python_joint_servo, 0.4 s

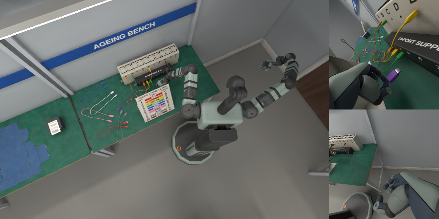R joints 141 49 -14 64 -33 -80 5, 447 -433 1146, -53 60 -60, 82 18 -54, 10, tips 14 23 91, 14 55 91, 6 37 62, -8 34 56. L joints 102 -10 -22 91 12 -23 116, 456 392 867, 12 4 -99, 42 -91 1, 0, tips 14 -34 90, 15 -47 92, 5 -38 54, -9 -36 48. Torso joints 827. Base. Camera -307 412 2523, 30 -3 -95, -3 -100 2
right.servo_j([2.460, 0.850, -0.244, 1.121, -0.578, -1.399, 0.088])
right.gripper.move(0.010)
right.move_thumb(0.014, 0.023, 0.091)
right.move_index(0.014, 0.055, 0.091)
right.move_middle(0.006, 0.037, 0.062)
right.move_ring(-0.008, 0.034, 0.056)
left.servo_j([1.777, -0.172, -0.390, 1.589, 0.210, -0.398, 2.024])
left.gripper.move(0.000)
left.move_thumb(0.014, -0.034, 0.090)
left.move_index(0.015, -0.047, 0.092)
left.move_middle(0.005, -0.038, 0.054)
left.move_ring(-0.009, -0.036, 0.048)
torso.move(0.827)
base.move(0.000, 0.000, 0.000)

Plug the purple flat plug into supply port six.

right.servo_j([2.461, 0.851, -0.246, 1.121, -0.578, -1.399, 0.087])
right.move_thumb(0.014, 0.022, 0.091)
right.move_middle(0.006, 0.036, 0.062)
left.servo_j([1.676, -0.142, -0.380, 1.458, 0.221, -0.441, 2.027])
left.move_thumb(0.016, -0.038, 0.089)
left.move_index(0.016, -0.043, 0.090)
